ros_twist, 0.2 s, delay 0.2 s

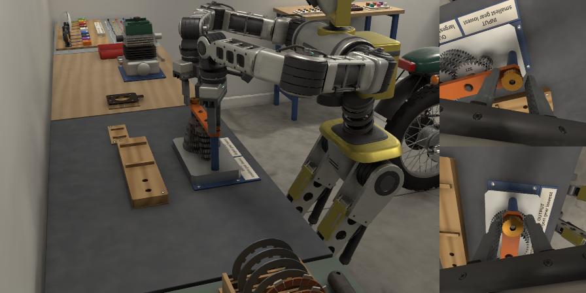R 430 -111 163, 0 0 -100, -94 -34 0, 40. L 424 106 162, 0 0 -100, 46 89 0, 40. Base. Camera 710 1248 648, -23 -88 -42, -97 26 -1

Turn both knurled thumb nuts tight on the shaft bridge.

right_twist: {linear: {x: 0.000, y: 0.000, z: 0.000}, angular: {x: 0.02, y: -0.01, z: 2.16}}
right_gripper: {position: 0.040}
left_twist: {linear: {x: 0.000, y: 0.000, z: 0.000}, angular: {x: 0.00, y: 0.00, z: 2.15}}
left_gripper: {position: 0.040}
cmd_vel: {linear: {x: 0.000, y: 0.000}, angular: {z: 0.00}}
